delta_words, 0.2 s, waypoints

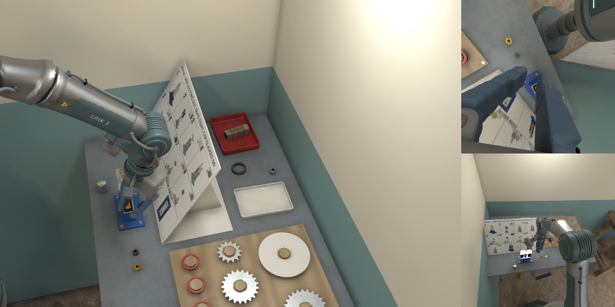R -214 999 746, -32 95 -4, -84 -26 49, 22. Base. Camera 1145, 3 73 68, 100 -4 0

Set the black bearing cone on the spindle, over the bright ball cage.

R right 3 down 26 near 13 tipaway 7 ccw 17 tipright 2 B500500500
